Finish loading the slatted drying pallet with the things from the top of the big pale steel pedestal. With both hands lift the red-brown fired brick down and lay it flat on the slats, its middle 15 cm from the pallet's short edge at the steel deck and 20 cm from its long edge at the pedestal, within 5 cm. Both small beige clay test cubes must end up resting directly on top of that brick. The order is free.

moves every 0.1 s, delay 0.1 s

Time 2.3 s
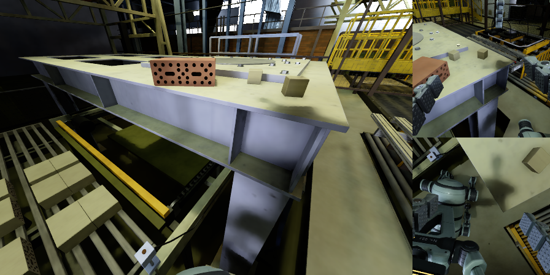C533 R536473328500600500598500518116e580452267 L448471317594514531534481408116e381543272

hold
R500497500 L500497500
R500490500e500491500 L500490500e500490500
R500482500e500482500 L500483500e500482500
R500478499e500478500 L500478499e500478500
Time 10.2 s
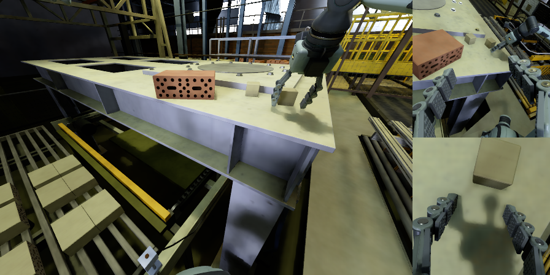C533 R568538356510591541597500476072e628502280 L442475331585533542553448433081e379532271

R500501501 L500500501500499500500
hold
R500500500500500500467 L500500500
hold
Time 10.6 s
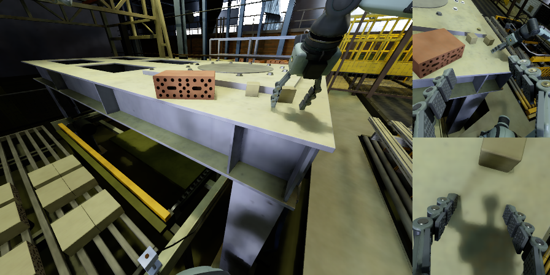C533 R568538356510591541597500476072e628502281 L442475332584533543554448433081e379532271

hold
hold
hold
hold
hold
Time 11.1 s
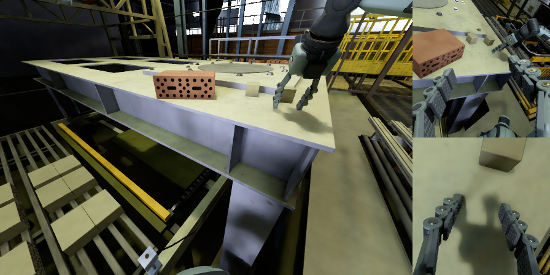C533 R568538356510591541597500476045e628502281 L442475332584533543554448433081e379532271

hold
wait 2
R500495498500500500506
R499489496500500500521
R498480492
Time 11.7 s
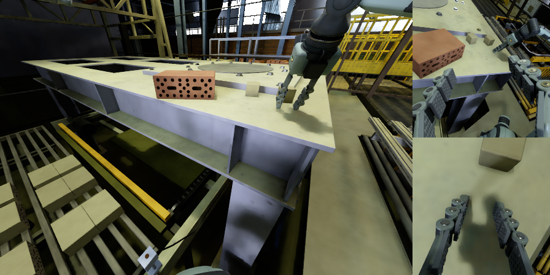C533 R568537355510591541597500476039e628502280 L442475332584533543554448433081e379532271

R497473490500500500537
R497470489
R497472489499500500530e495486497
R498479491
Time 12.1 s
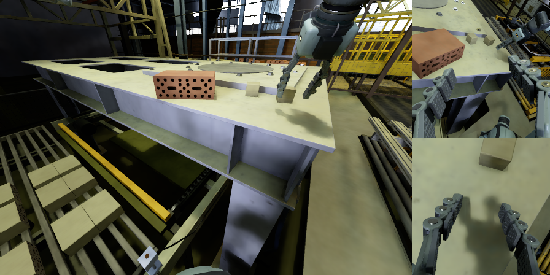C533 R567525351510590541597500476072e626497279 L442475331584533543554448433081e379532271

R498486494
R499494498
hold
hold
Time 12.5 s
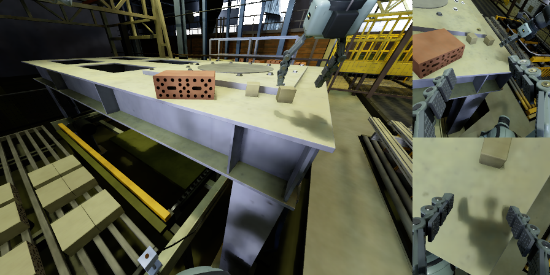C533 R566520349510591541597500476082e626495279 L442475331584533543554448433081e379532271

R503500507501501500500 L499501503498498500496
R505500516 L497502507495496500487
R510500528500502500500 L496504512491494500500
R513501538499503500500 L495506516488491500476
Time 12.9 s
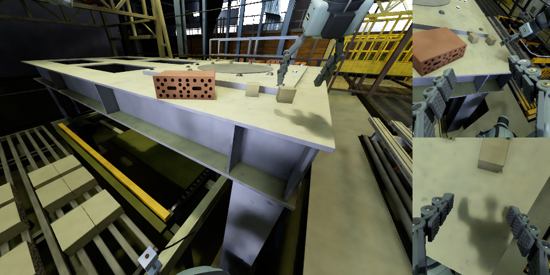C533 R568520354511591541597500475082e624495281 L441476334582535544557445439081e379530271

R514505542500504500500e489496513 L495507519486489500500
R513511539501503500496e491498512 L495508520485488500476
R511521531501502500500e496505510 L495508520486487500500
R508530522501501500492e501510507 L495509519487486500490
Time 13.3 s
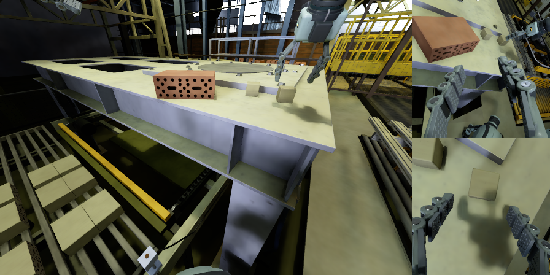C533 R574523371512591540595500470082e620495287 L439479342575545549565434463047e381525272

R505531516e503511504 L496509519488486499500
R504527512 L497508518489487499492
R503520508 L497507513492491499500
R502512505 L499504508495494500500
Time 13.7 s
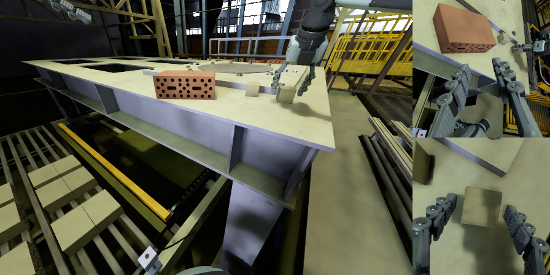C533 R576536378513591540595500469074e621499289 L437483350565554553569428488033e382521274

R500505502 L499502504
R500501500500500500497
hold
R500500500500500500465
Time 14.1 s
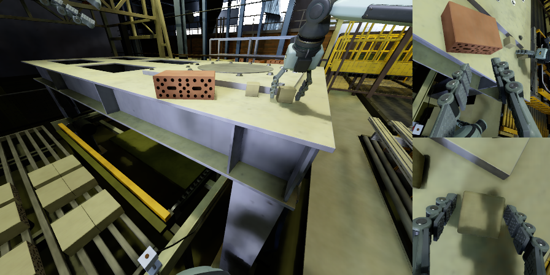C533 R576538378513591540595500470074e621500289 L437484352563556554569428493033e383521274

hold
hold
hold
hold
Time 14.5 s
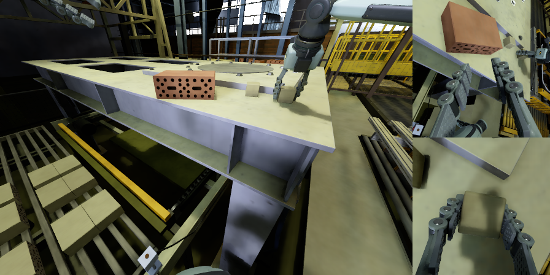C533 R576538379513591540595500470050e621500289 L437484352563555554569428493033e383521274

hold
hold
hold
R497494501 L500502503498498499497
R493486502 L500504506496495499487
